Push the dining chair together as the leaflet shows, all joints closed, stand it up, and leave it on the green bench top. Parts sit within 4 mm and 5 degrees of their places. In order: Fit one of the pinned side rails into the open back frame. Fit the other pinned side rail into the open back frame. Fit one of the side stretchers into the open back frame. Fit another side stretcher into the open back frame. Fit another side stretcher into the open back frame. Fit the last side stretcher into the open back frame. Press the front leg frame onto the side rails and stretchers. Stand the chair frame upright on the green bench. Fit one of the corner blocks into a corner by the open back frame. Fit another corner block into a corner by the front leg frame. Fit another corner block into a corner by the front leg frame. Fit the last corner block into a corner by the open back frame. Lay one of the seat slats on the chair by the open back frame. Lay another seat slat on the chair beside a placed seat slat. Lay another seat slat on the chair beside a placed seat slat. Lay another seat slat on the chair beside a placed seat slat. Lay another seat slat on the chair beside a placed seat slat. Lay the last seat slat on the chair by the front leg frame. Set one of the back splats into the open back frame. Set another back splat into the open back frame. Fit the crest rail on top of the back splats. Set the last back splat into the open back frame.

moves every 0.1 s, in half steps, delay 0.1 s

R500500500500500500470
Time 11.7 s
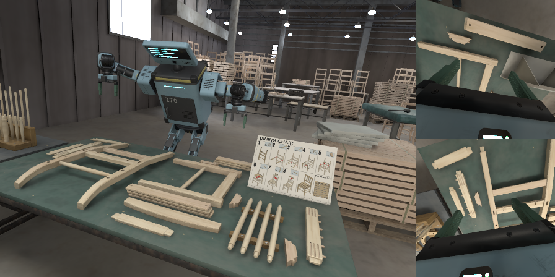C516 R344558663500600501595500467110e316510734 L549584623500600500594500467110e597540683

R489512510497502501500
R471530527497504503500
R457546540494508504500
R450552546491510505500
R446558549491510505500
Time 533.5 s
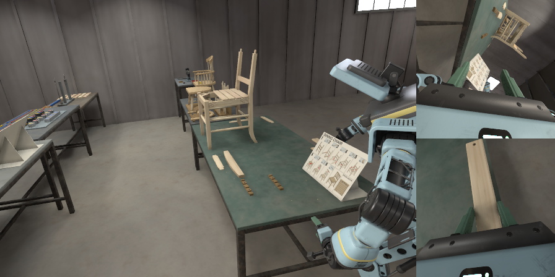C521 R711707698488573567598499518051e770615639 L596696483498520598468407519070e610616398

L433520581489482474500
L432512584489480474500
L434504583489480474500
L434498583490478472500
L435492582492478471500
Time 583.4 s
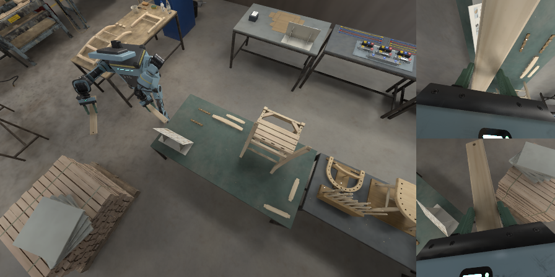C566 R243774448510572432406485471051e200773543 L352817483528592473569501573052e390727543

B430528487
B431528488
B432528488
B433527488
B435526488
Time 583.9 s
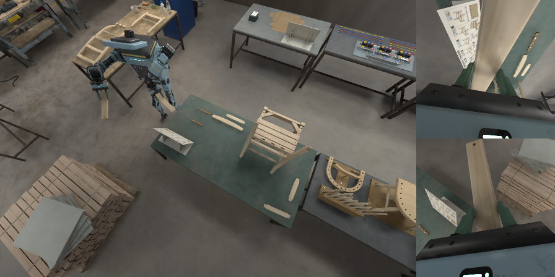C566 R259774484506572431404485475051e220773580 L369817513527592471572501569052e410727571

B436525488
B438525489
B439525489
B442523490
B444522490
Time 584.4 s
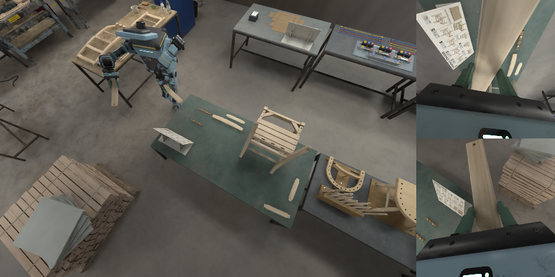C566 R275773515504572431403485479051e240772613 L386816540526592470575501566052e429727595

B446522490
B449521490
B451520491
B455518492
B457517493
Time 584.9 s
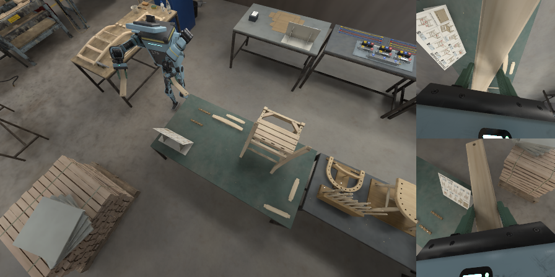C566 R289773541501572431403485483051e257772639 L401816562524592469577501564052e446727615

B460516493
B463515493
B467513494
B469512495
B473510495
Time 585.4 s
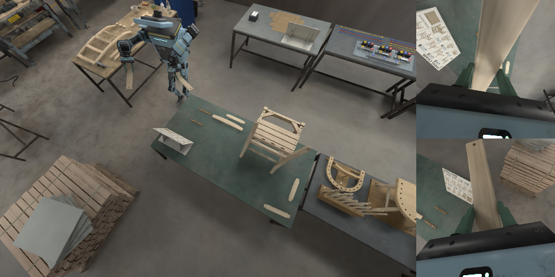C566 R300773558499572431402485485051e269772656 L412816577524592469579501562052e458727628

B476509495
B480508496
B484507497
B488505498
B491503499
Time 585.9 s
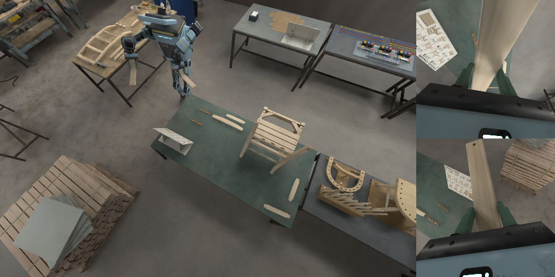C566 R306773568498572431402485487051e276772666 L419816585523592468580501560052e464727635

B494502499
B498501500
B499503506
B498507515
B496512525
